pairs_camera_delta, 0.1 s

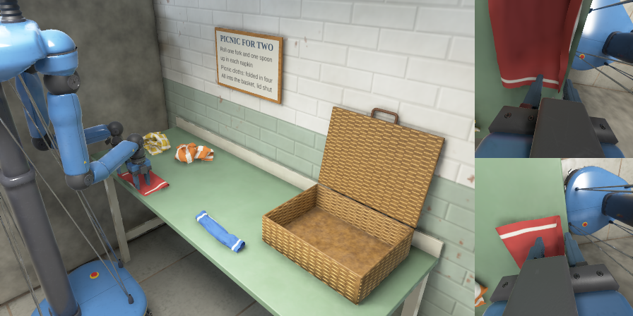R -446 124 1736, 3 88 47, -75 33 -57, 43. L -576 58 1868, 3 88 47, -75 33 -57, 43. Base. Camera 1772, -3 -88 -47

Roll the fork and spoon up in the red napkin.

R: position x=+19 y=-20 z=+19 rotation rx=-0.5 ry=+0.1 rz=+0.0 grip=+11 | L: position x=+30 y=-15 z=+8 rotation rx=-0.1 ry=+0.3 rz=+0.5 grip=+12 | base forward=+0 left=+0 turn_left=+0.0
